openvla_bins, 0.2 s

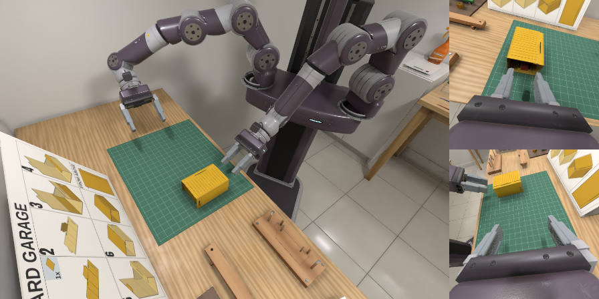R -257 -90 777, 44 90 -4, -81 37 -45, 94. L 19 53 752, -69 72 -4, -64 -58 51, 43. Base. Camera 621, 8 -70 -71

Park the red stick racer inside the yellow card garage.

128 128 128 128 128 128 255 140 105 116 128 128 128 116 128 128 128
